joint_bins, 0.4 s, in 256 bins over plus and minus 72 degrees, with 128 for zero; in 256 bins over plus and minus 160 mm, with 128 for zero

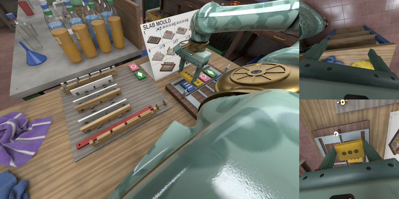R joints 67 114 -65 131 129 -95 -32, 270 -461 966, -3 6 -100, 98 -20 -5, 70. L joints 82 127 -73 117 135 -106 -10, 204 578 1012, 1 0 -100, 58 82 1, 110. Torso joints 286. Base. Head -48 54. Camera 136 -54 1312, 39 -44 -81, -74 -67 0

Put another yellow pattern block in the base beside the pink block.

142 154 97 116 123 138 85 134 128 128 128 128 128 128 128 255 128 128 128 128 128 128
